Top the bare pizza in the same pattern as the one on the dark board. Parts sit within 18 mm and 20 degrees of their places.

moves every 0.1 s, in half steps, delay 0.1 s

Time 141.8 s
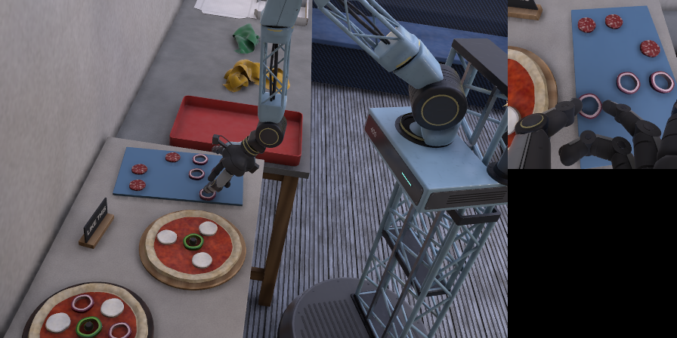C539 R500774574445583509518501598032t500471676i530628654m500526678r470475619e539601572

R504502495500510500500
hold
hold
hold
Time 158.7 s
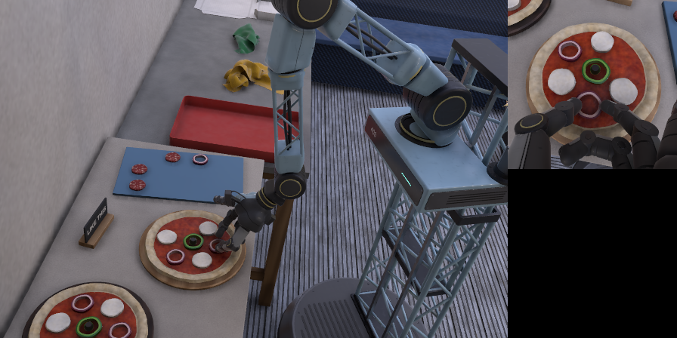C539 R510777518444583498496500600031t500471676i530628654m500525679r470475619e539606531

hold
R499486502
R499472508502502501500
R496460531502508501500
R491460557500512500500
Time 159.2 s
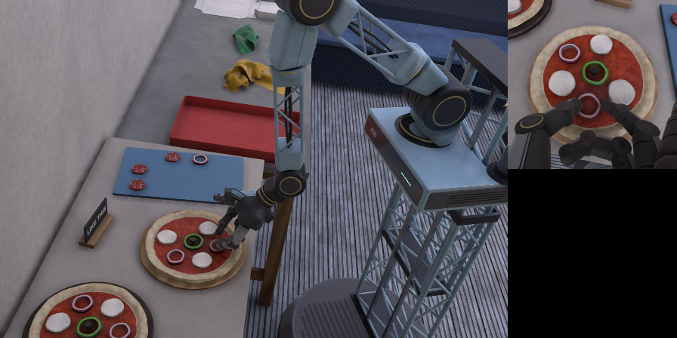C539 R510775519443582498497500600032t500471676i530628654m500526679r470475619e541603531

R485466587498514499500
R482476605500514500500
R482486610501512498500
R482492612500510500500m500500499
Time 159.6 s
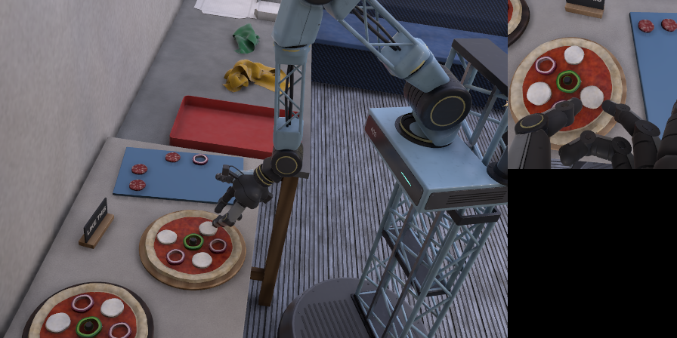C539 R507768535443582504506500600032t500471676i530628654m500526679r470475619e544595543

R481496613500510500500
R483500614500510500500
R482502612500508500500e503502577
R481504613500508500500
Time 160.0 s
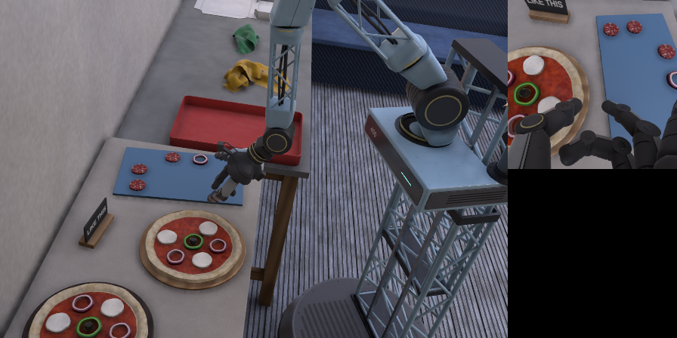C539 R503767559444583508514500599032t500471676i530628654m500526678r470475619e544594561

R481506613500508500500
R481506613500508500500
R482508612500506500500
R482510612500506500500
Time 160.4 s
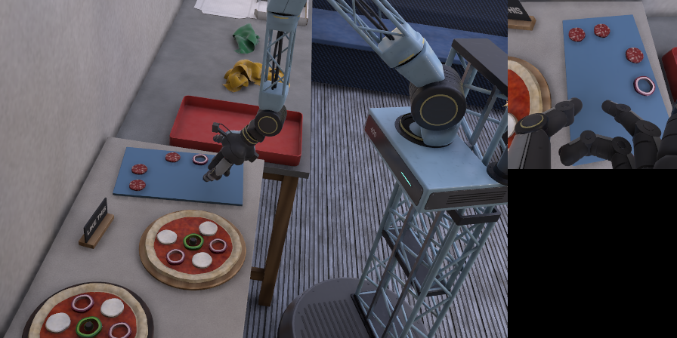C539 R499768583445583511519500598032t500471676i530628654m500526678r470475619e545595578

R480512609502506501500
R482514601502506501500e508520564
R487516583500504500500e507520555
R489516567500504500500e505520545
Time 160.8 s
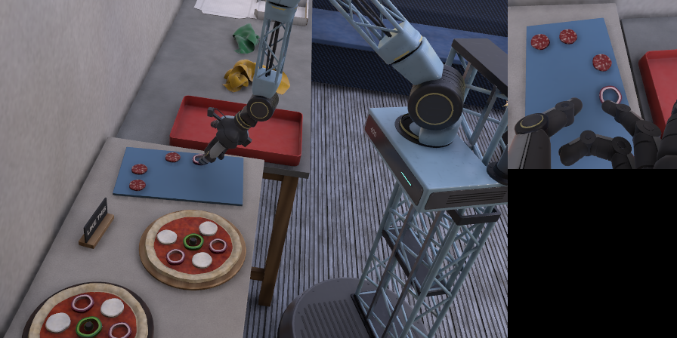C539 R494771606445583514523499597032t500471676i530628654m500526678r470475619e547599594

R494516545e499520532
R496516524e497518518
R498510510e497510507
Re497504501
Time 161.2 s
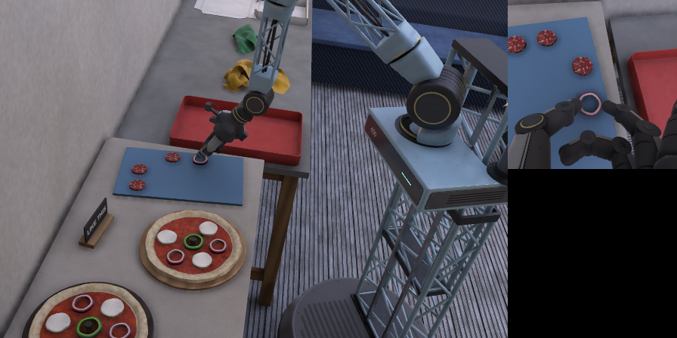C539 R493774616446583514525500597032t500471676i530628654m500526678r470475619e547602602

R500498500
hold
hold
R498508499
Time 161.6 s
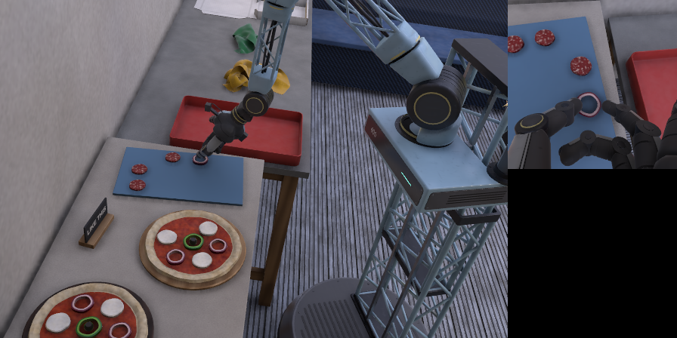C539 R492774617446583515525499597032t500471676i530628654m500526678r470475619e547603602

R497516497499500502500
R497522497
R498522499
R498516499
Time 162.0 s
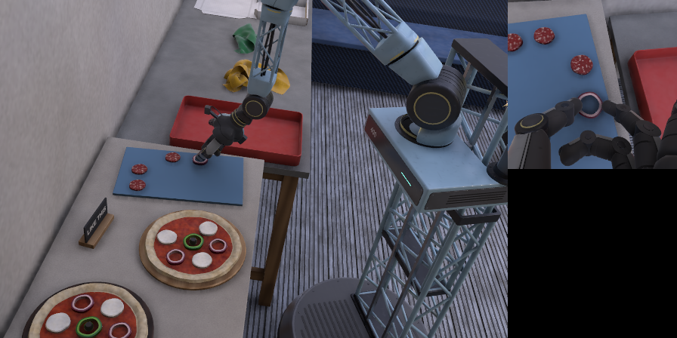C539 R492777616445582514525500597032t500471676i530628654m500526678r470475619e546606603

R500512500
hold
hold
hold
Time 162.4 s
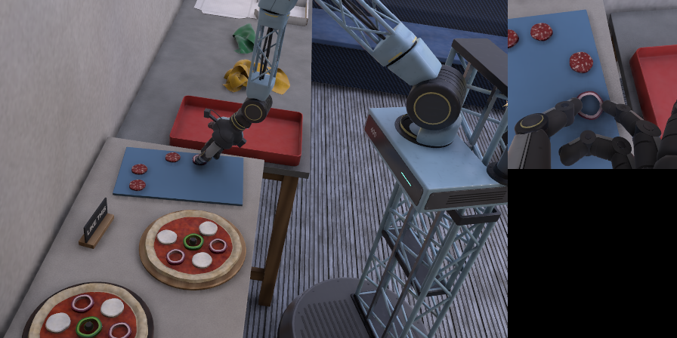C539 R492780617445582514525500597032t500471676i530628654m500526678r470475619e544608604

hold
Rm500497501
hold
Rm500497501
Rm500496501
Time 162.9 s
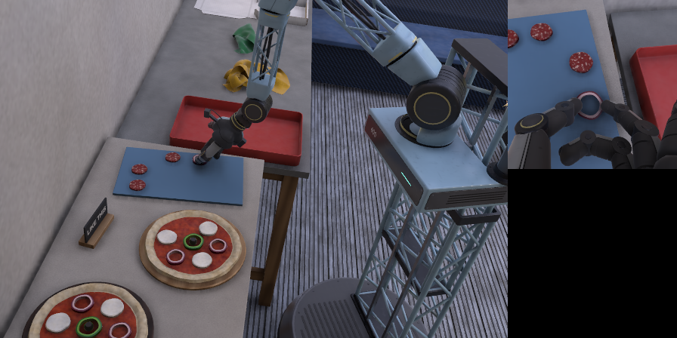C539 R492780617445582514525500597030t500471676i530628654m500524679r470475619e544608604

Rm500496500
Rm500495500
Rm500494499
Rm500494499
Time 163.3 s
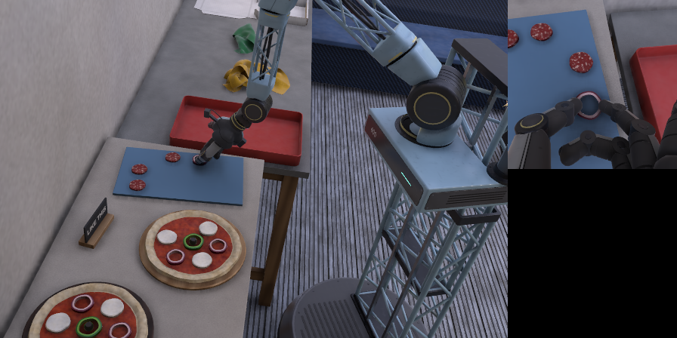C539 R492780617445582514525500597025t500471676i530628654m500520679r470475619e544608604

Rm500494499
hold
Rt500502499m500495498
Rt500503499m500495498
Rt500505499
Rt500506499
hold
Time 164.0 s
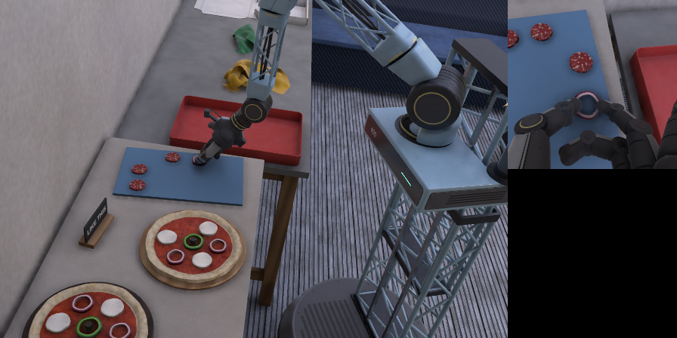C539 R492780617445582514525500597024t500470676i530628654m500517679r470475619e544608604

hold
R500498500
R500496500
R501494498
R501490498
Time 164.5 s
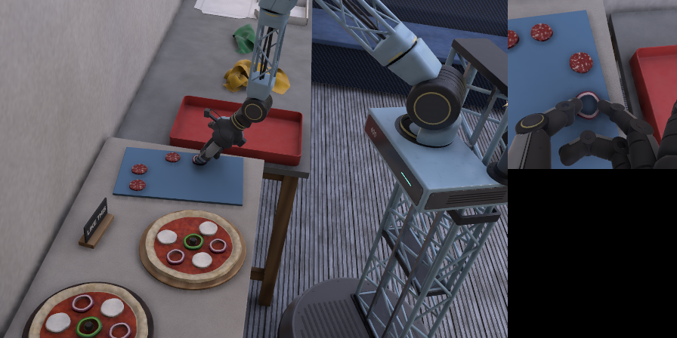C539 R492780617445582514525500597023t500471676i530628654m500518679r470475619e544608604

R500484500
R501478498
R500474496
R498472488
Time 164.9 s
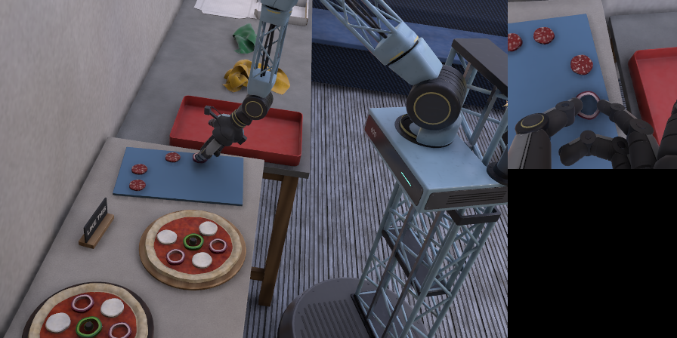C539 R492777616445582514525500597023t500472676i530628654m500518679r470475619e546605603

R497476486
R500488489
R500496496
hold
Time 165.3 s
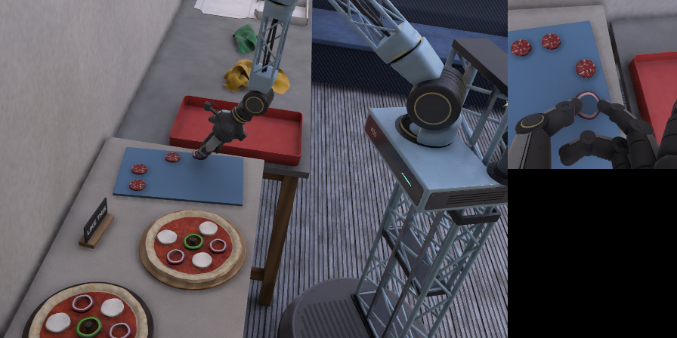C539 R492772614445582514525500597023t500472676i530628654m500518679r470475619e548601600

hold
R499496487
R497494471
R495490446500498500500e489488450
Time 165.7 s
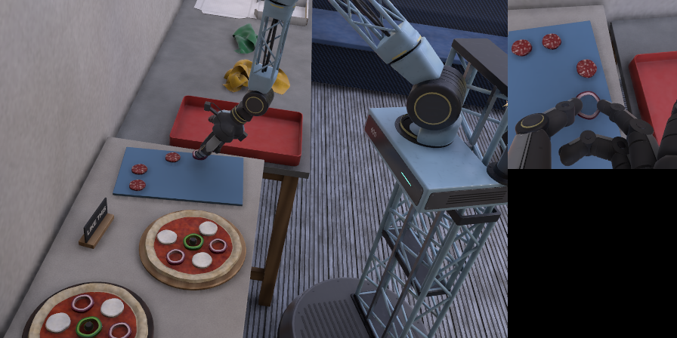C539 R492772613445582514525500597023t500472676i530628654m500518679r470475619e548601600

R494486426
R491484407500496500500
R491484397500494500500
R491486392500494500500
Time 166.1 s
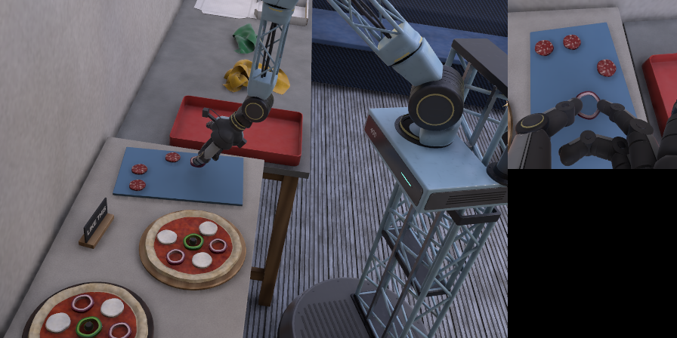C539 R490769598445582513523500597023t500472676i530628654m500518679r470475619e546598587

R490488390501494498500
R490490390501492498500
R490494390500492500500
R489498391500494500500e492500410
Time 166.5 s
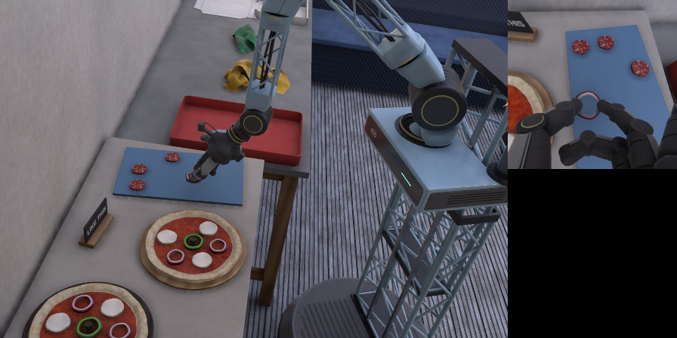C539 R489766575445583511518500598023t500472676i530628654m500518679r470475619e544595570

R489500391500494500500e494502406
R490504394500494500500
R492512401500494500500
R492522414
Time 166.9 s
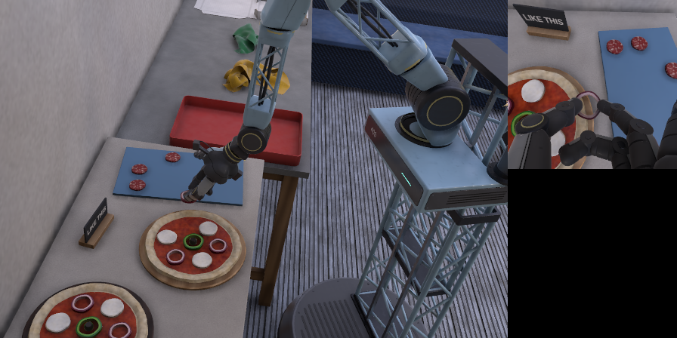C539 R487767552444583508514500599023t500472676i530628654m500518679r470475619e543595551

R494530430
R497536455500498500500
R498538478
R499532491
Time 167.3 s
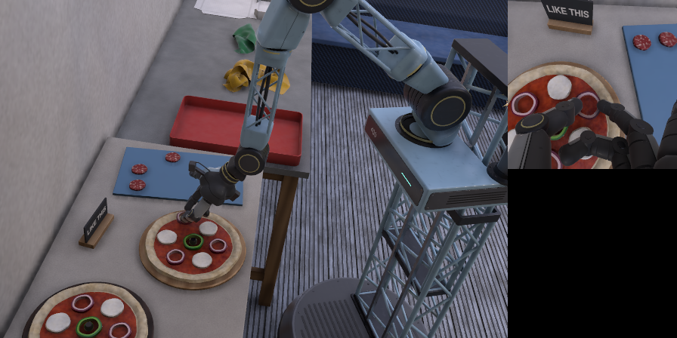C539 R486772537444583507512500599023t500472676i530628654m500518679r470475619e540601540

R499522497
hold
hold
R502500501
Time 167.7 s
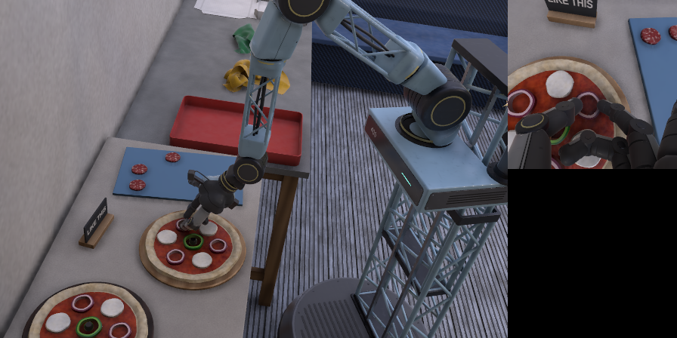C539 R485777536444583507512500599023t500472676i530628654m500518679r470475619e537606539

hold
R500500500
hold
Rt500499500m500503500
hold
Rt500499499m500503499
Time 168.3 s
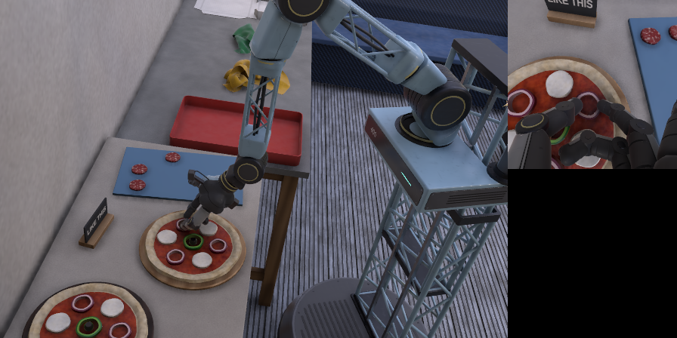C539 R486777536444583507512500599023t500472676i530628654m500518679r470475619e537606539

Rt500499500m500503499
Rm500503499
Rt500501500m500504500
Rt500501500m500505500
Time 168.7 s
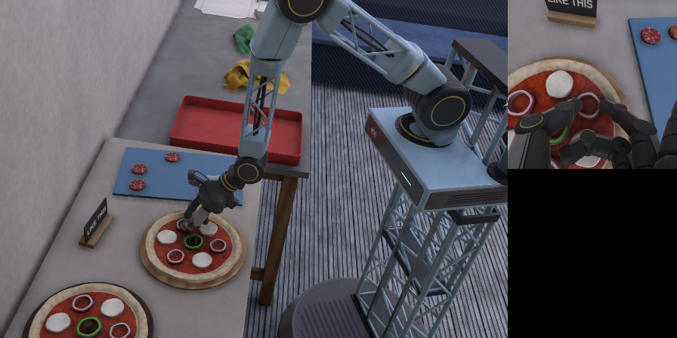C539 R486777536444583507512500599028t500471676i530628654m500522678r470475619e537606539

Rm500505500
Rm500504500
Rm500503500
hold
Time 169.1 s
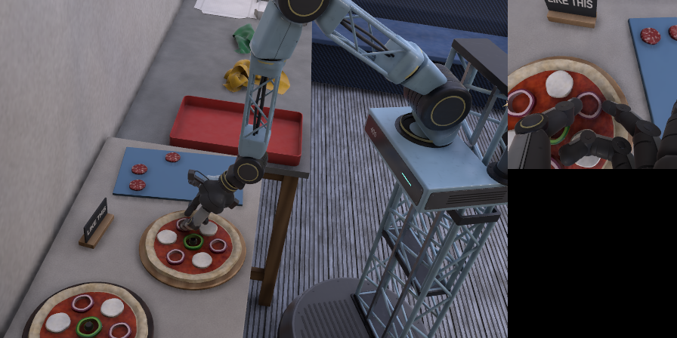C539 R486777536444583507512500599033t500471676i530628654m500528678r470475619e537606539

hold
R500486500i500500499
R503470499500498500500
R506444496499492502500i500501499
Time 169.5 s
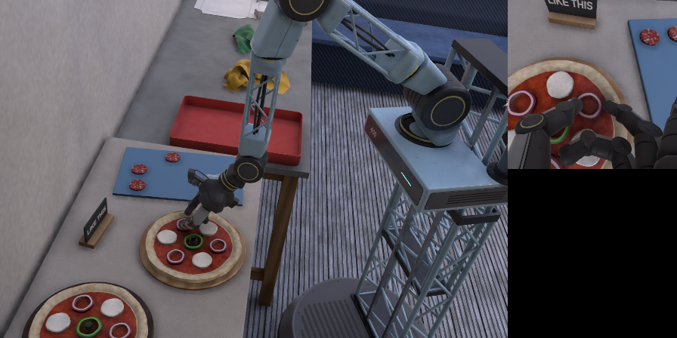C539 R486775536444582506511500599034t500471676i530625656m500528678r470475619e539603539

R511426494499486502500i500504496
R519414486500476504500i500504496
R529414477500468506500e560426534
R540426467500464506500
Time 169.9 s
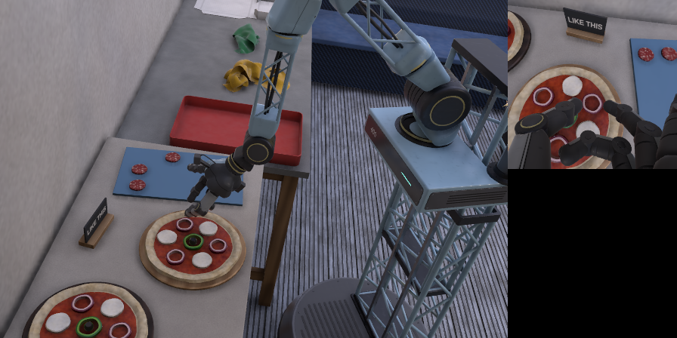C539 R489760534442581499498500600034t500471676i530626656m500529678r470475619e546592543

R549442460498466506500i500503497
R550462458498474504500
R545476460499484502500
R535488467500492500500i500502498
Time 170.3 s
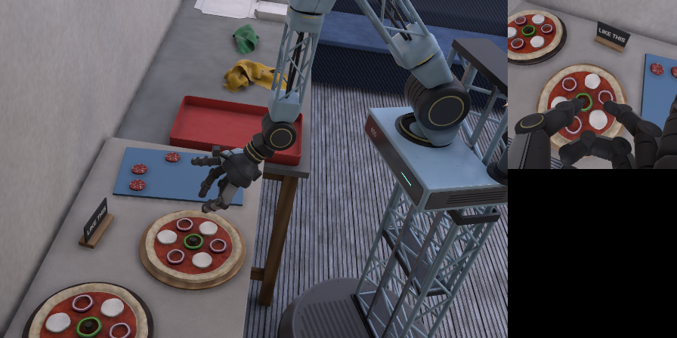C539 R500748524440579486476499597034t500471676i530627655m500529678r470475619e558580548

R524494478
hold
R503500499i500501499
hold
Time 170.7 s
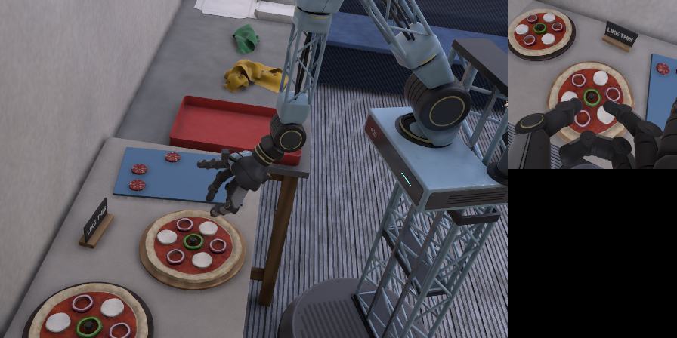C539 R503747522440579485475499597034t500471676i530627655m500529678r470475619e559579546

hold
hold
hold
hold
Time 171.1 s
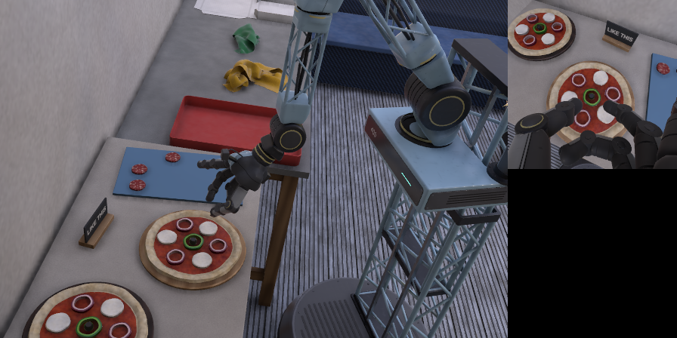C539 R503748522441579485475500597034t500471676i530627655m500529678r470475619e559579546

hold
hold
hold
hold
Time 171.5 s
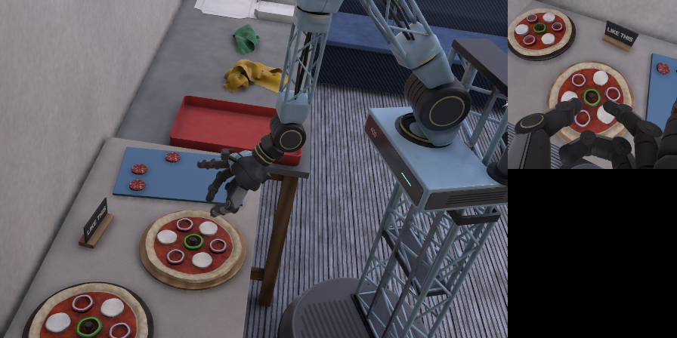C539 R503748522441579485475500597034t500471676i530627655m500529678r470475619e559579546

done
